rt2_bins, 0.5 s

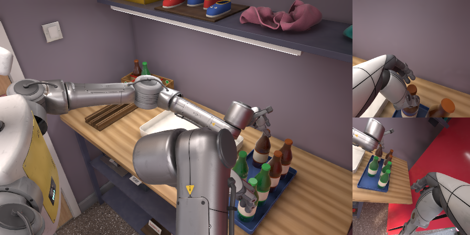R 481 -279 1215, 0 0 -100, 100 0 0, 104, tips 9 -10 133, 25 112 135, 7 113 135, -11 113 131. L 887 55 1052, 57 -23 -79, -41 -91 -3, 39, tips 14 -23 134, 25 -78 136, 6 -79 135, -11 -44 71. Base. Camera 302 -557 1694, 26 76 -60, 94 -34 -2

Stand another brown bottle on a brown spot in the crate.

0 128 128 128 128 128 128 0 128 128 128 128 128 128 128 128 128 128 128 128 128 128 111 128 128 128 202 129 123 128 128 135 128 128 135 128 128 128 128 128 128 128
